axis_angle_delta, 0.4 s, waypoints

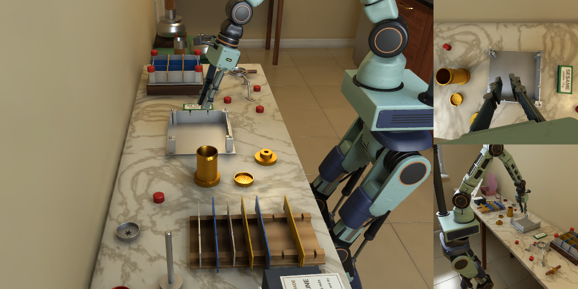R 561 4 143, 34 10 -94, 30 -95 1, 22. Base. Camera 611 1157 704, -6 -85 -53, -100 7 1

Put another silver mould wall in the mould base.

position: -1.3 14.5 -0.1; rotation: 0.01 -0.01 1.00 23.8
base: 0.0 0.0 0.0
